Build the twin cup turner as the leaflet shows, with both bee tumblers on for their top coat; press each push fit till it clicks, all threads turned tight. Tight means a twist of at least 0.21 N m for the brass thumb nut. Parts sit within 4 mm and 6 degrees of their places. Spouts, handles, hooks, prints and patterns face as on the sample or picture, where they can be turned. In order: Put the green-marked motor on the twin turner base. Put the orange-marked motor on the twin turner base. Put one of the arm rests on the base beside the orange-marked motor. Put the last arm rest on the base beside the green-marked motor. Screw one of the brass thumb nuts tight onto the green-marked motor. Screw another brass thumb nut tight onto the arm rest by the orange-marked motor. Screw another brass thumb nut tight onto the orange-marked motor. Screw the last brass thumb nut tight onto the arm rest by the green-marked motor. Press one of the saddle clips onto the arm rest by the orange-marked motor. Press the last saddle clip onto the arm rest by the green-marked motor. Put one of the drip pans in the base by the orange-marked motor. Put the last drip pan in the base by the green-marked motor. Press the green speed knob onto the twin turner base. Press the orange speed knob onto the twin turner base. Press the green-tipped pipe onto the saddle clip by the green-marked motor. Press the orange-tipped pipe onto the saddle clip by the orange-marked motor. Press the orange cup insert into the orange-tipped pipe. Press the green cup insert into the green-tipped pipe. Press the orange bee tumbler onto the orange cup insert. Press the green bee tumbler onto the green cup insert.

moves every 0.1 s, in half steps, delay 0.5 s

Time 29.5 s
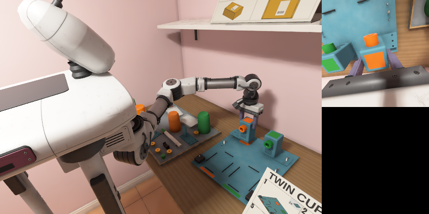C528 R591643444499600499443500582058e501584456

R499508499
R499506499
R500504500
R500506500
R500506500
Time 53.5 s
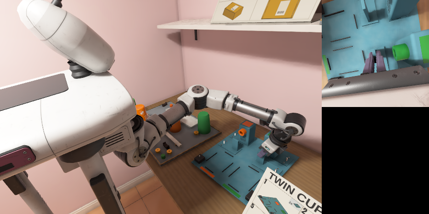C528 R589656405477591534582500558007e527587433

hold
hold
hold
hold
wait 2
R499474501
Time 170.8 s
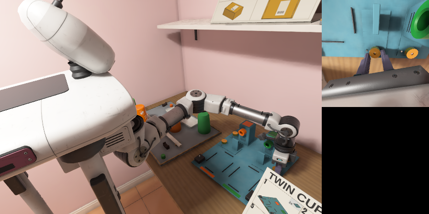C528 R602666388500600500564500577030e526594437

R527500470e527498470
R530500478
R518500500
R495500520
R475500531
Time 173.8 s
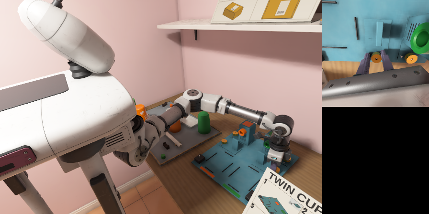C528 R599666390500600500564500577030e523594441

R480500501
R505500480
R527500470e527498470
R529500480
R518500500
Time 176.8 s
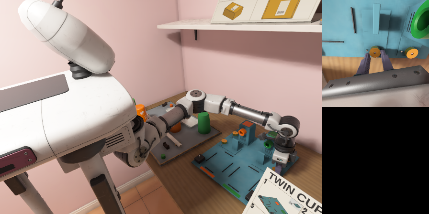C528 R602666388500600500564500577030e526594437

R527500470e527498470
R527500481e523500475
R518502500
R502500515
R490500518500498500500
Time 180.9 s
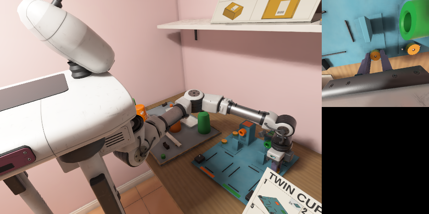C528 R600666390500600499580500560026e524595439

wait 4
R499476501
R496450502
R486426506e484458509
R472416513e475450516
R456424522e458452529
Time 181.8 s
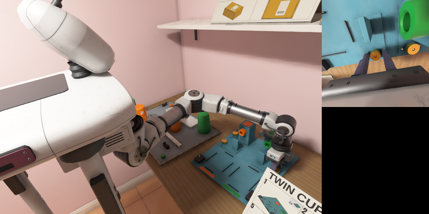C528 R600666390500600499580500560037e524595439

R439442532500502500500
R418466544501504501500
R401486554501508501497
R393502560499510501500e399492562
R392514564499510501500e389496559
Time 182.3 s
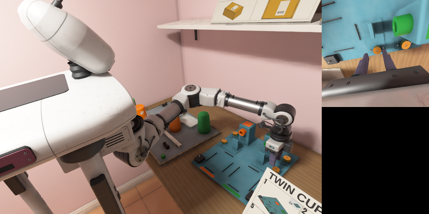C528 R597651392500600499580500560037e520587442

R393524568500510503500e387506552
R396532568501508501500e386514543
R398536567500506500500e380514535
R397536564499506501500
R407534559
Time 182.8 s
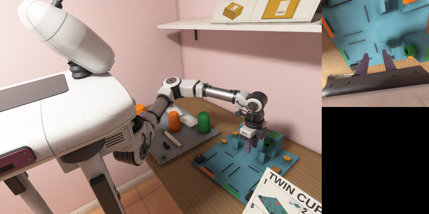C528 R574643404500600500583500555037e499581456

R421528550
R440520537e428504500
R456514525e449500497
R477506514
R493502505
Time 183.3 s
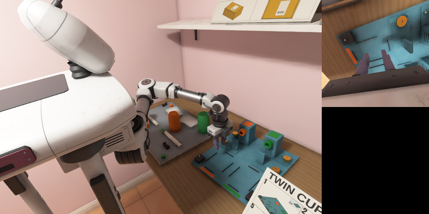C528 R546651422500600500587500549034e467584467

hold
hold
B499502500
B495507500
B488515500
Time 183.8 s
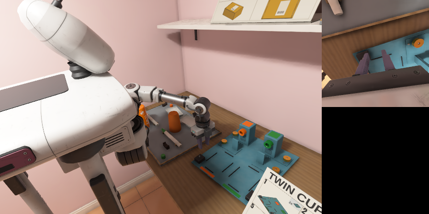C528 R532656431500600500587500549034e449587468

B482522500
B478529500
B474533500
B471537500
B470539500
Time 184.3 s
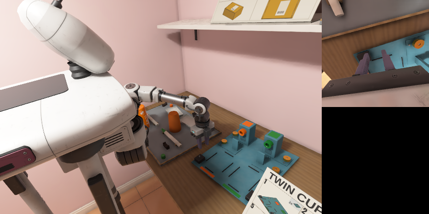C528 R531656432500600500587500549034e448587468

B470540500
B470538500
B472535500
B476531500
B480526500
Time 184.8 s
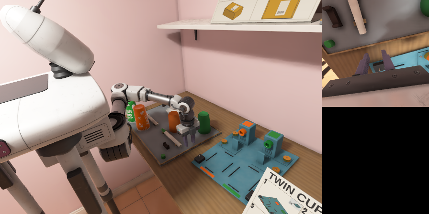C528 R512656439500600500587500549034e430587476

B485519500
B491511500
hold
hold
hold
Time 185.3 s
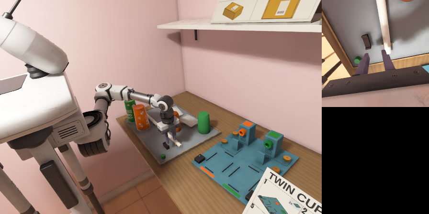C528 R489656449500600500587500549034e407587486

hold
hold
hold
hold
hold
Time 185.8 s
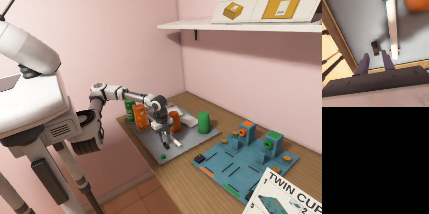C528 R483656452500600500587500549034e400587488

R499500501
hold
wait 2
R500518500
R500538500
R500546500
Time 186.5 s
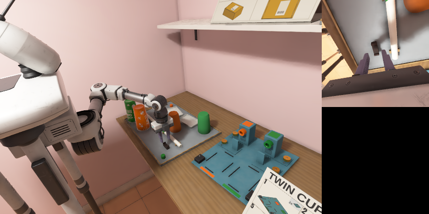C528 R483656452500600500587500549034e400587488

R501544499
R501534499
R500524500
R500512500
hold
R500500500
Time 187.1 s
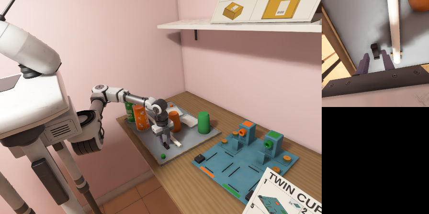C528 R483663452500600500587501549034e401590489

R500500500500500500466
hold
hold
hold
hold
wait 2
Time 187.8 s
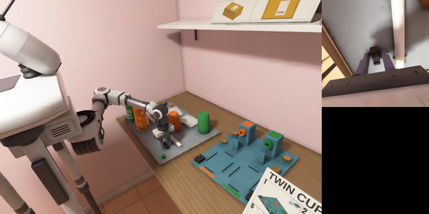C528 R483668452500600500587500549034e402593489

hold
R500478500e500480497
R501456499
R510450495
R525458490
R560470481
R591478474e600488496
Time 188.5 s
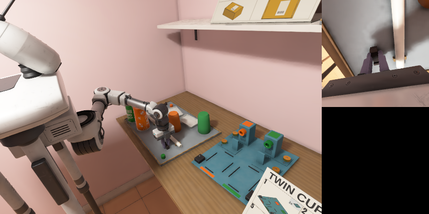C528 R483668452500600500587500549017e402593489

R609476471500498500500
R613468472501496499500
R613462472501494499500
R615462474501492499500e606486466
R616466475500492497500e604488459
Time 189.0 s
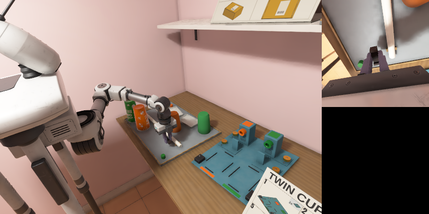C528 R489657450500600500587500549017e408588489

R616468475500494497500e598490453
R616472475501494499500e600496445
R619480475501492499500e600500436
R619490475e598508429
R616500478e593514422
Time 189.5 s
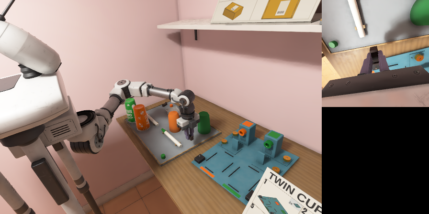C528 R519649442499600500585501553017e438585483

R605510481e583520422
R588518485e571522427
R560526489
R537528495
R517520502
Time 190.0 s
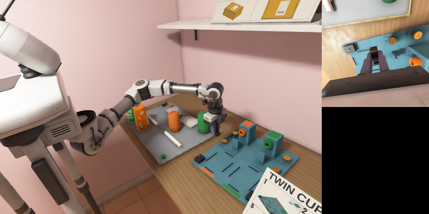C528 R551642434500600500582501558017e466585467

hold
hold
R500500500
hold
R500504500
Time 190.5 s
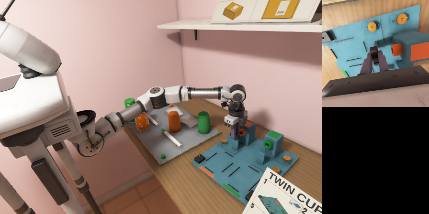C528 R570647430500600500582500558017e482590450

R499506499
R499508499
R500508500
R499508501
R500506500
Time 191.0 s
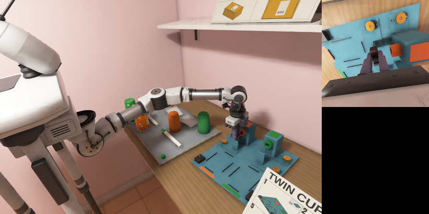C528 R571648430500600500582500558017e482591450

R500508500
R500510500
R500510500
R500510500
R500512500
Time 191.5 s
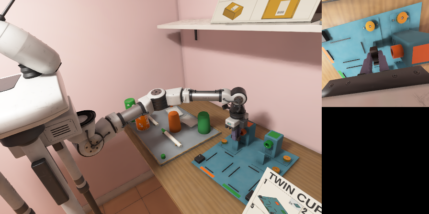C528 R571650430500600500582500558017e482592450

R500512500
R500514500
R500518500
R500520500
R500522500
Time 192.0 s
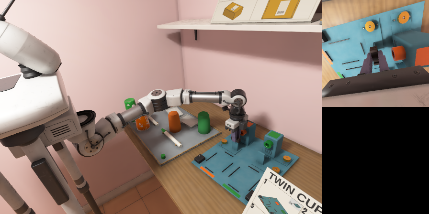C528 R571652430500600500582500558017e482593450

R500524500
hold
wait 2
R500528500
hold
R500530500
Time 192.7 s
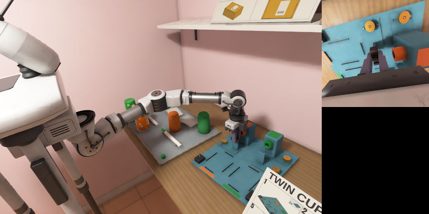C528 R571653430501600500582499558017e482594450

hold
hold
R500534500
R500536500
R500536500
R500538500
hold
hold
R500520500e499502501
R500504500500500500516e497490503
R500500500
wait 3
R500500500
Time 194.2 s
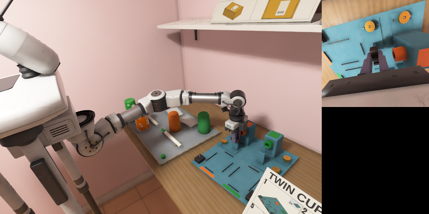C528 R571653430501600500582499558017e482594450

hold
hold
R499476501
R495450506
R487430518
R478424531500498500500
